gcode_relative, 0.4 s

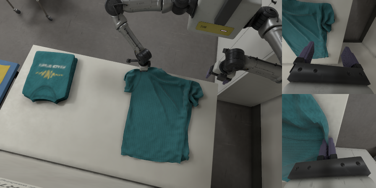R 307 -379 15, 0 0 -100, -96 -28 0, 3. L 429 22 328, 0 0 -100, 17 99 0, 80. Base. Camera 893 -305 1138, -34 -4 -94, -21 98 3

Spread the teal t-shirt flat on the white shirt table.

T1 G91 G1 X0.1 Y0.0 Z14.7 A0.0 B0.0 C0.0 S0.0
T2 G91 G1 X-0.1 Y-0.4 Z1.1 A0.2 B-0.7 C-1.0 S79.7
